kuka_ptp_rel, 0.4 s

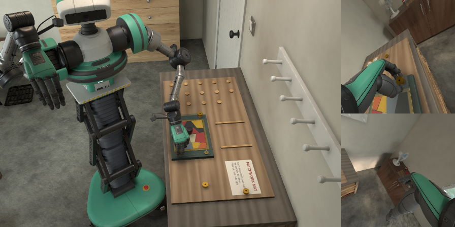R joints 121 43 -66 65 -103 106 -161, 508 -304 691, 0 0 -100, 100 0 0, 96, tips 15 -12 123, 21 106 124, 4 106 125, -13 107 122, -28 104 102. L joints 15 50 -46 111 20 -52 41, 429 182 62, 3 1 -100, -97 24 -3, 19, tips 14 -30 124, 24 -64 126, 6 -63 125, -9 -40 60, -21 -39 54. Torso joints 441. Base. Camera 1401 -438 1319, -64 39 -66, 54 84 -4

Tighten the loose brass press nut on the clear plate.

R: PTP_REL {A1 -0.07, A2 0.14, A3 0.04, A4 0.43, A5 0.06, A6 0.05, A7 0.26}
L: PTP_REL {A1 17.06, A2 6.02, A3 -15.17, A4 -9.95, A5 48.00, A6 12.61, A7 -57.66}
L: GRIP(4.5)
L: SET_ring({ring_x -0.9, ring_y -0.9, ring_z -1.2})
L: SET_little({little_x -0.5, little_y -2.0, little_z -3.1})
SET_torso({t1 0.8})
SET_base({forward 0.3, left -0.1, turn_left -0.01})
